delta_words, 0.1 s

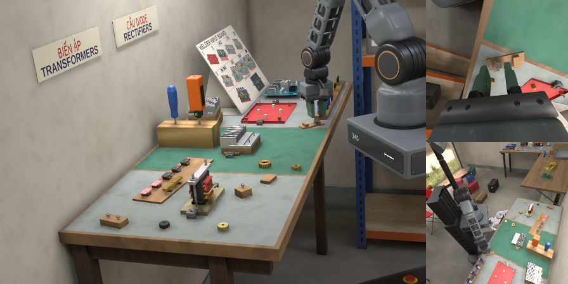R 282 598 1878, -2 100 4, -96 -1 -27, 29. Base. Camera 644, -4 33 94, 99 10 0

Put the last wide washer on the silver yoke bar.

R left 1 down 3 tipnear 1 B500500500
